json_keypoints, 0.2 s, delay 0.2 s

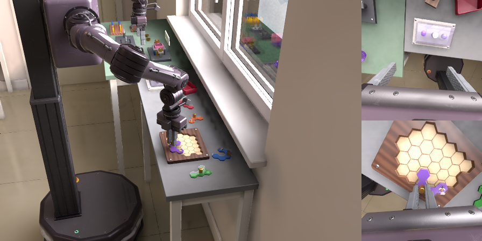R 357 -317 43, 1 0 -100, 64 -77 0, 12. L 349 322 233, 0 0 -100, 0 -100 0, 110. Base. Camera 76 -1529 936, 21 82 -54, 97 -25 1
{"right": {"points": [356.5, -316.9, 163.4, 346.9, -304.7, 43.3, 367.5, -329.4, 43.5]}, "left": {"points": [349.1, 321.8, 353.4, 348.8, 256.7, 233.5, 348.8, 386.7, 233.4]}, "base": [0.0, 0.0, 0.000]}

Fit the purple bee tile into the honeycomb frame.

{"right": {"points": [356.4, -316.6, 152.8, 351.0, -309.1, 32.8, 363.8, -324.4, 32.9]}, "left": {"points": [348.7, 321.8, 353.5, 348.6, 256.7, 233.5, 348.6, 386.7, 233.4]}}
